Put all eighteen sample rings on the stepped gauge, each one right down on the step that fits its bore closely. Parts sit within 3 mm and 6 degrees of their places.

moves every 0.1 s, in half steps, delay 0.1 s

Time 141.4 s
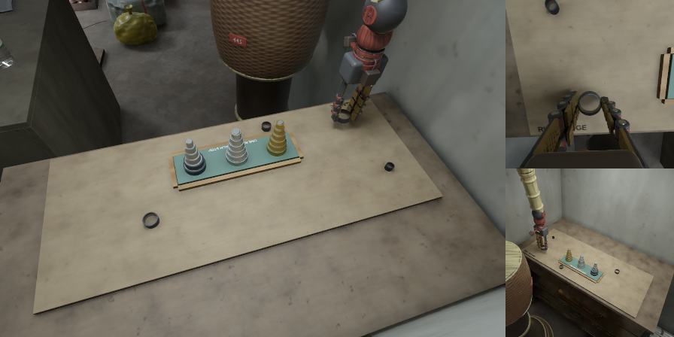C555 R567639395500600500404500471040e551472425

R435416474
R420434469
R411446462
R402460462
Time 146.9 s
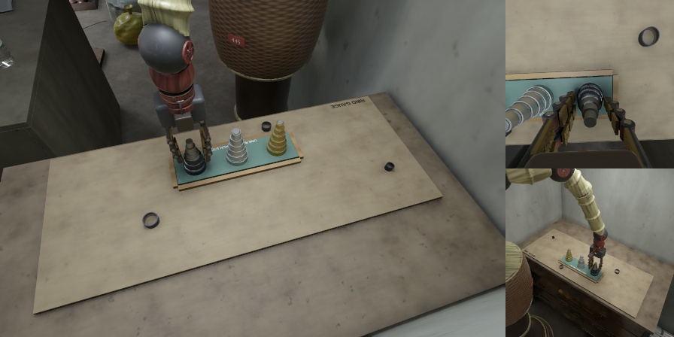C555 R468637355500600500404500471051e485479409

R500416502
R495410497
R487422484
R478452465
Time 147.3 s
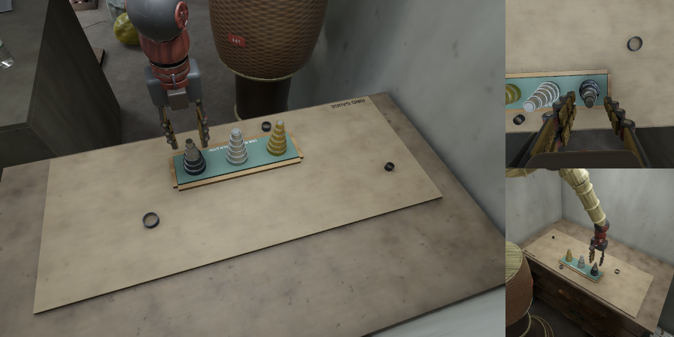C555 R468621354500600500404500471051e487469414

R466484441
R458514428
R453532423
R453540423
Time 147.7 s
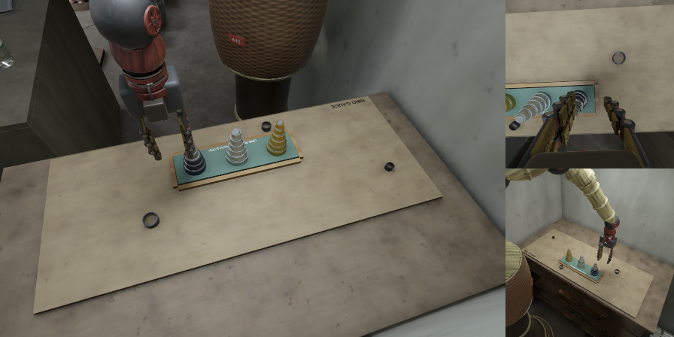C555 R460620341500600501404501471051e484472411

R455542422
R457546426
R460554430
R467562447
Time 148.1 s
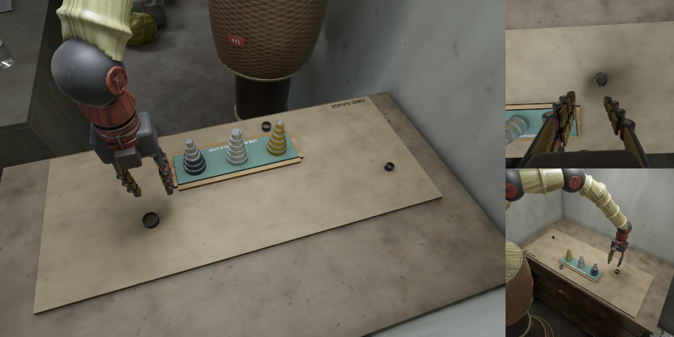C555 R451630325501600501404501471051e479488400

R478566467
R490558488
R498542498
R501524504
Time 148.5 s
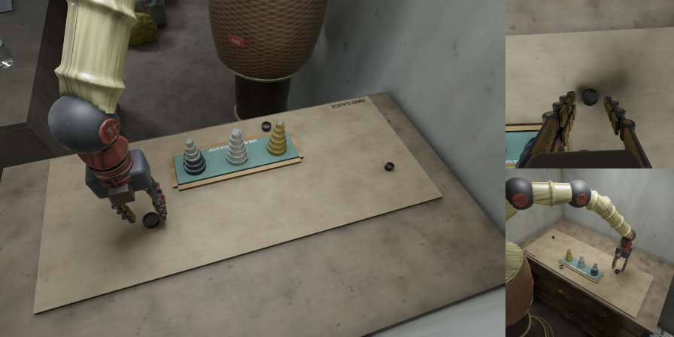C555 R447643318501600501404501471051e475505394

hold
hold
hold
hold
R498510502498500500473
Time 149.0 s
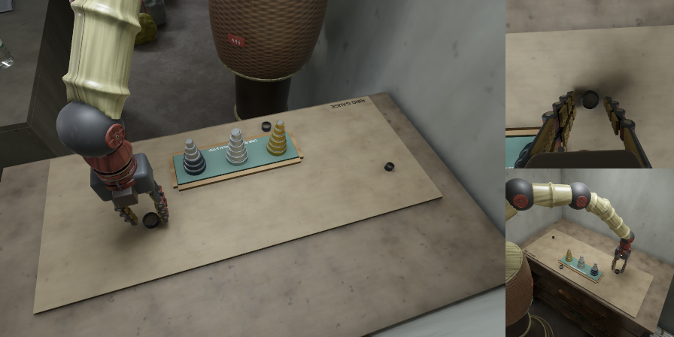C555 R447645318500600500404500471051e475507394

R498520502
R499520504
R498510502
hold
